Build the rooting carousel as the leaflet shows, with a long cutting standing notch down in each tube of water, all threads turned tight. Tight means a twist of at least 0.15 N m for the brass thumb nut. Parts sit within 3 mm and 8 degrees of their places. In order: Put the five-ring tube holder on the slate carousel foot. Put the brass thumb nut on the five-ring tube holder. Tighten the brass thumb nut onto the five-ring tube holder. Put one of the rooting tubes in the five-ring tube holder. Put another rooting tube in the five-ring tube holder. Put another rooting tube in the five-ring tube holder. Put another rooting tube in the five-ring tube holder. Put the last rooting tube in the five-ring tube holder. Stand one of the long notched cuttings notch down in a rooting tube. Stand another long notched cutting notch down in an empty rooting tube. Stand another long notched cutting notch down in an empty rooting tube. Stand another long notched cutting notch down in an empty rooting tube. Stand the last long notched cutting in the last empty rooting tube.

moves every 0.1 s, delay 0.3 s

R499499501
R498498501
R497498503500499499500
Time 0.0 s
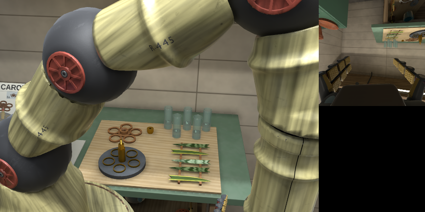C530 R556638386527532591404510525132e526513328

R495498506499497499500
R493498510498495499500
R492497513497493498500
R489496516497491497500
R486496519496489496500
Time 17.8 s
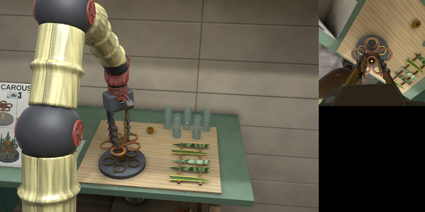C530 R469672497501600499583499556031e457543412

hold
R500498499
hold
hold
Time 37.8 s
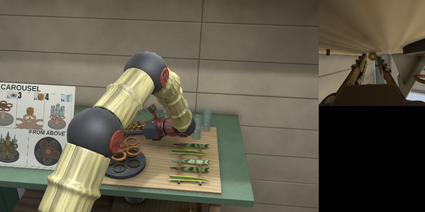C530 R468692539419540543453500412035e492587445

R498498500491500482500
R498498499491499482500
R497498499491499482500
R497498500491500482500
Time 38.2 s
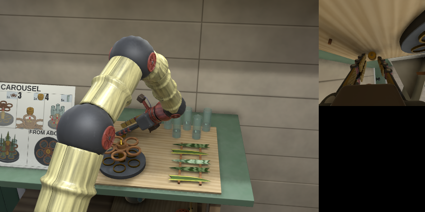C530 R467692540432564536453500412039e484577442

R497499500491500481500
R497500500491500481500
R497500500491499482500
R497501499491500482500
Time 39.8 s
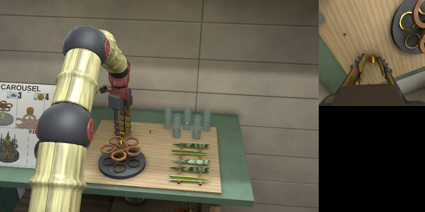C530 R465694541500600499453499412039e457574449

hold
hold
hold
hold
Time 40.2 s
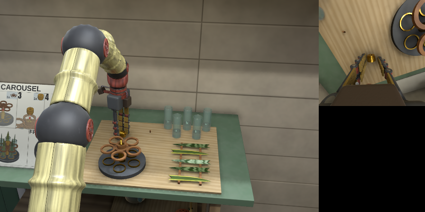C530 R464694540500600500458500409039e457574448

hold
hold
hold
hold
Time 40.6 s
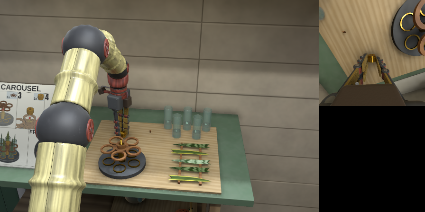C530 R464694540500600500458500409026e457574448

hold
R500495498503500507500
R501492498507500514500
R503491498509501519500
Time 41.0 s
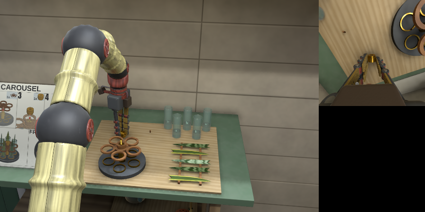C530 R464694540500600500458500409026e457574448

R503492497508501519500
R502494498508501519500
R501495499509501519500
R502496498509501519500
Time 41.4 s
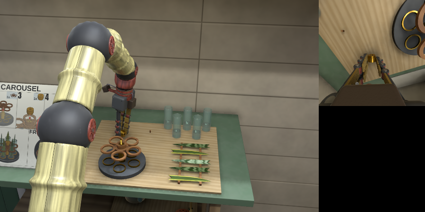C530 R464692540485599507458500409025e462570445

R503496497509501519500
R503496498509501519500
R502497498508502518500
R501497498508501518500
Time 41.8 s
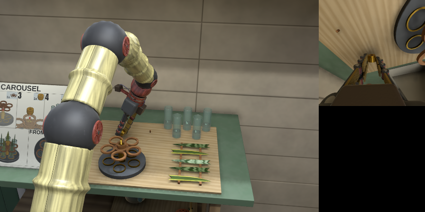C530 R465691539460590519457500410025e471570442

R501498498509501519500
R502499498510501519500
R503499498509502519500
R503500498509501518500
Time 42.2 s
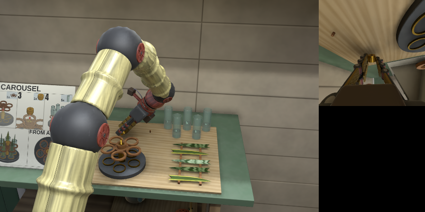C530 R466690539440575529455499410025e479573442

R502501498509501518500
R501502497510501518500
R501502497509502518500
R501502498506501512500
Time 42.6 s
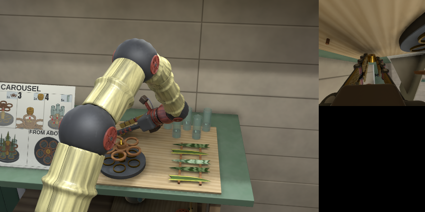C530 R467691539424553539454500411025e488581443

R500502499
R499501498
R498502498500500500510
hold
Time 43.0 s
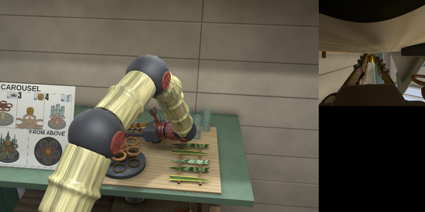C530 R468693538416530545453500412025e494592446

R500499499
hold
hold
hold
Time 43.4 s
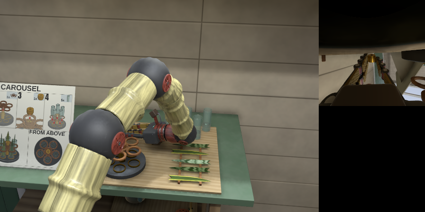C530 R467693538415529545453500412026e495594447

hold
hold
R499495498496500492500
R498491497493500485500
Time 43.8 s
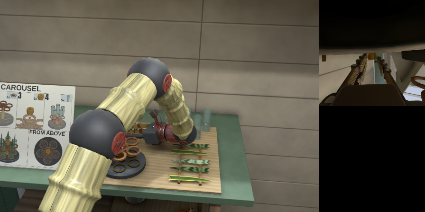C530 R467693538415529545453500412035e495594447

R498489497491500482500
R498491498491500482507
R498492499491500482500
R498493500491499481500
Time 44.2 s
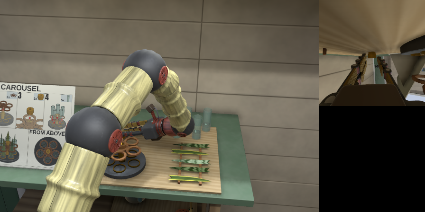C530 R467692538420542542453500412036e492588445

R498493499491499481500
R499493500491500482500
R498494499491500482500
R498493499491500482500
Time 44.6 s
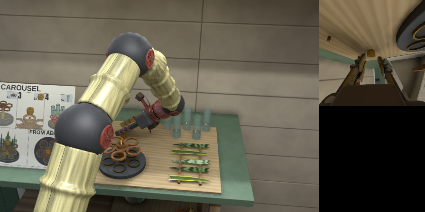C530 R467690538433566535453500412042e484576441

R498494499491499481500
R499495499491499481500
R498496500491500482500
R498496499491500482500
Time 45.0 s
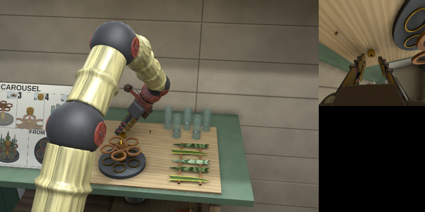C530 R466688538452584525453500412043e475569439

R498497499491500482500
R499497499491499481500
R499497499490499481500
R499497498491496482500
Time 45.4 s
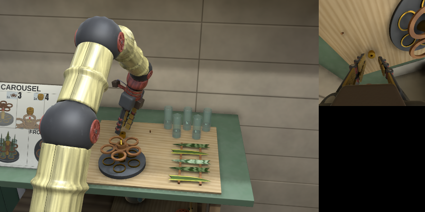C530 R466687539475596513453500412043e467566440

R499498498495478488500
R499498498499457495500
R500498497500444500500
R500498497500442501500
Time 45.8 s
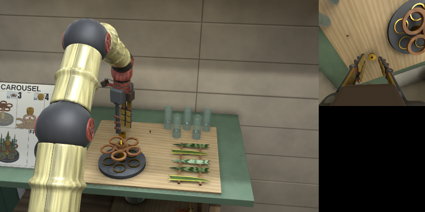C530 R466686539499600501457500410043e459569444

R499499498500442501500
R499499499500442500500
R499499499500442500500
R499498499500443500500
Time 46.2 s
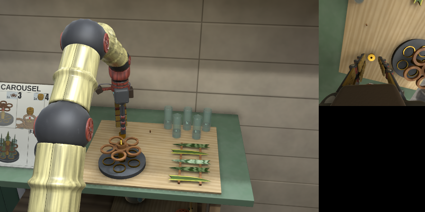C530 R466686539500600500532500405043e457569445

R499498498500443501500
R500498498500442501500
R500499498500442500500
R500499499500442500500
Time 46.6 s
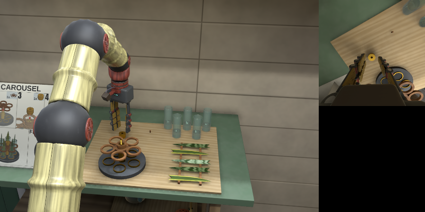C530 R465686539500600500591500459043e457569445

R499498499500443500500
R499498499500443501500
R499498498501442501500
R500498498501442501500
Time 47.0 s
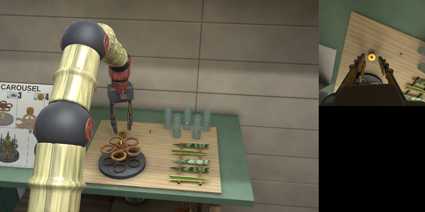C530 R466686539500600500592500539043e457570445

R500498499501442500500
R499498499500443500500
R499498499500443500500
R499498499500446500500
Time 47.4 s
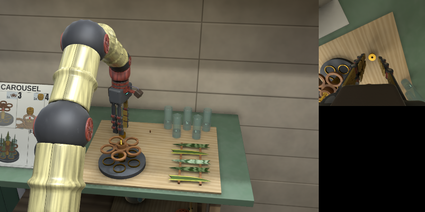C530 R466686539499600500534500594043e458570445

R500498499501465500500
R499498498500486500500
hold
R499498499500500500500
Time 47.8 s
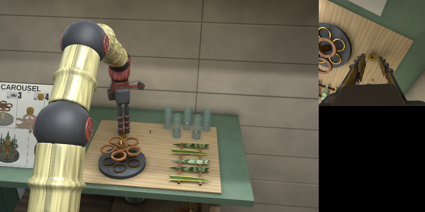C530 R465686539500600500459500591043e457570445

hold
R500500499
R500509499
R499518499
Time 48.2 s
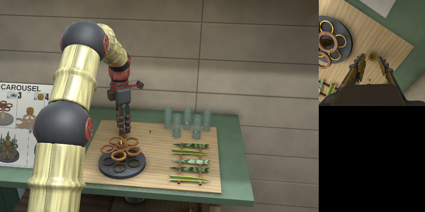C530 R465686539500600500454500589043e457570445

R499519499
R499512499
R500503499
hold
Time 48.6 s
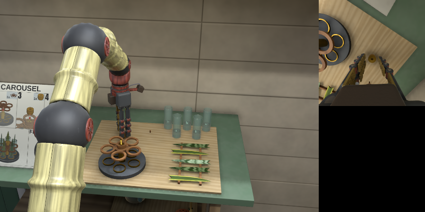C530 R465691539500600499454501589043e458572446

hold
R499498499501500500460
R499499499500500500460
R499498499500500500460
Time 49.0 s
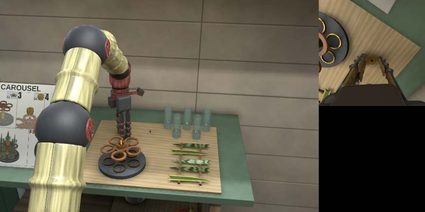C530 R466694539500600500454500589043e458573447

hold
hold
R500498498500500500460
hold
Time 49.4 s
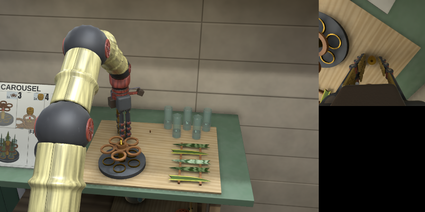C530 R465694539500600500455500589042e458574448

hold
hold
hold
hold
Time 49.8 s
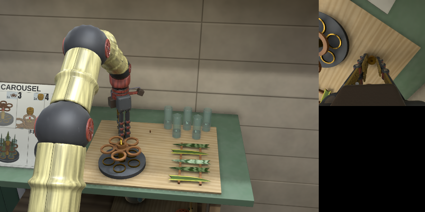C530 R466694539500600500454500589026e458573447

hold
R499487498500498500500
R499474495500495500500
R500460486501490500500
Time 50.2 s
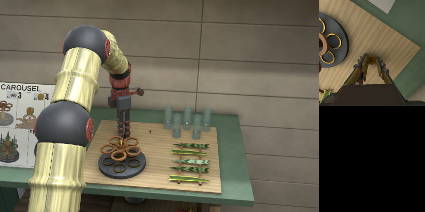C530 R466694539500600500454500589026e458573447

R501456474500485500500
R503457463500483500500
R504462456499482500500
R504468451499481500500
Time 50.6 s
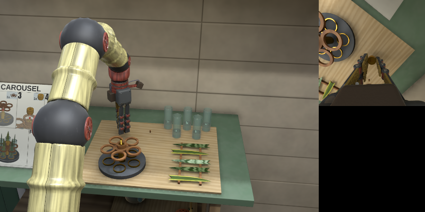C530 R466683536500600501446500584026e457568443

R503471449499481500500
R503476448499482500500
R503479450499484500500
R503486455498486500500
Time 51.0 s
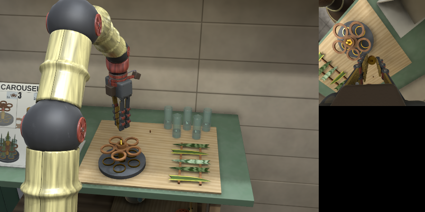C530 R467669518500600501426499567026e457553427

R502493463498488500500
R502503475498491500500
R501508486499494500500
R500507494
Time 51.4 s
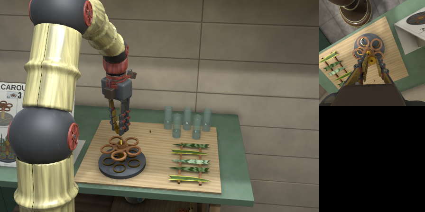C530 R468662499500600501413500550026e456543409

R500502498500499500500
hold
hold
R502499504
